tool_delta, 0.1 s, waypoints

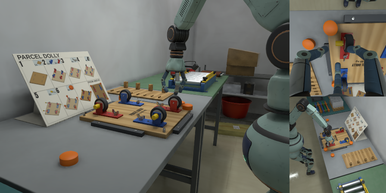R 142 210 978, -1 100 -2, -84 -2 -55, 56, tips 0 -36 147, 31 18 147, -31 18 147. Base. Camera 1114, 1 24 97, 100 -2 0

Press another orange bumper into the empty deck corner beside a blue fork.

R449430528500500500506t500497500i503502501m497501500 B501499500
